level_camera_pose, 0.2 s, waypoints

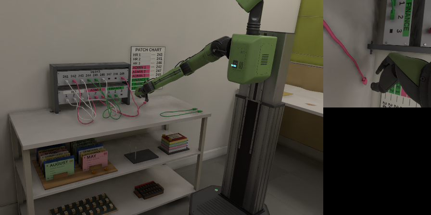R -99 544 1966, 28 58 76, -93 -3 37, 17, tips 15 24 124, 15 70 126, 6 43 74, -10 40 66. Base. Camera 1352, 2 30 95, 100 -7 0
R475636741528558576407497537017t500500500i500500500m500500500r500500500 B500500500

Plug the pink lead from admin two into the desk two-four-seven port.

R476638743527559576407497535017m499500500
